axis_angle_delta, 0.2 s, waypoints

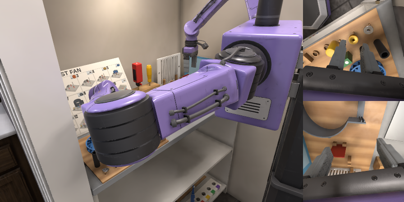R 432 -362 172, 0 0 -100, 0 100 0, 94. L 412 324 70, 0 0 -100, 81 58 0, 32. Base. Camera -16 702 522, 51 -74 -44, -84 -55 -5

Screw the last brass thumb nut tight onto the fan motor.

left position: -0.1 0.0 -1.1; rotation: -0.02 -0.01 1.00 0.2
base: 0.0 0.0 0.0
